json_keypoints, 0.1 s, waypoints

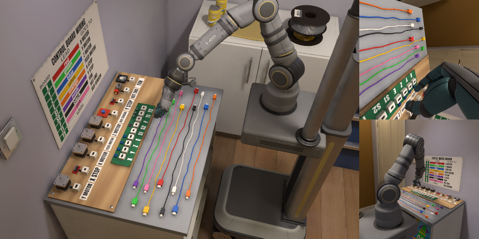R 492 233 994, 56 -1 -83, -12 99 -10, 11, tips 12 22 105, 13 56 105, 5 37 62. Base. Camera 173 1101 1960, 17 -65 -74, -97 -26 0
{"arm": {"points": [424.6, 234.6, 1093.8, 493.8, 217.5, 996.0, 489.9, 248.5, 992.9], "thumb": [12.4, 22.4, 104.5], "index": [12.9, 56.0, 105.4], "middle": [5.5, 36.7, 62.4]}, "base": [0.0, 0.0, 0.000]}

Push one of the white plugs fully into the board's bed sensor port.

{"arm": {"points": [422.4, 218.0, 1097.7, 485.2, 197.7, 996.3, 478.1, 227.9, 990.7], "thumb": [12.5, 22.2, 104.5], "index": [12.8, 57.1, 105.1]}, "base": [0.3, -0.4, 0.000]}
